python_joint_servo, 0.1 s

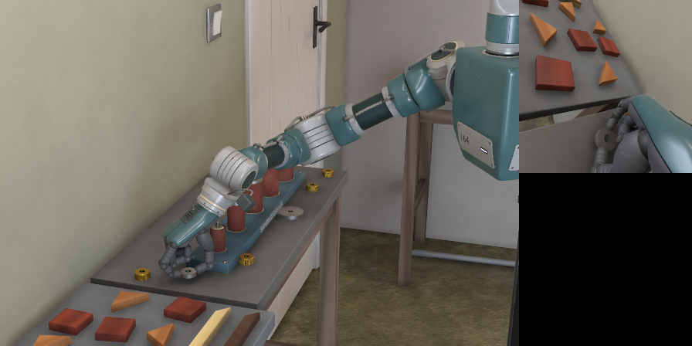R joints 55 28 -61 85 35 -68 41, 651 -57 8, 0 0 -100, 99 17 0, 14, tips 18 26 106, 18 67 108, 6 44 66, -10 40 58, -21 40 53. Torso joints 667. Base. Camera 896 1414 752, -24 -91 -34, -97 25 0
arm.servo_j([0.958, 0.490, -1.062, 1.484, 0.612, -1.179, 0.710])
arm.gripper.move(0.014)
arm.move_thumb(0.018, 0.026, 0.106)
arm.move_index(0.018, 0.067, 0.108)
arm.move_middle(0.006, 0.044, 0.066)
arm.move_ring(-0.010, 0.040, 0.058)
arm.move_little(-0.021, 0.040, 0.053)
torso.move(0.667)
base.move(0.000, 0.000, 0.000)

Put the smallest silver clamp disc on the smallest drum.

arm.servo_j([0.990, 0.556, -1.028, 1.581, 0.698, -1.233, 0.650])
arm.gripper.move(0.000)
arm.move_thumb(0.018, 0.030, 0.105)
arm.move_index(0.019, 0.061, 0.106)
arm.move_middle(0.006, 0.044, 0.064)
arm.move_ring(-0.010, 0.041, 0.057)
arm.move_little(-0.021, 0.041, 0.052)
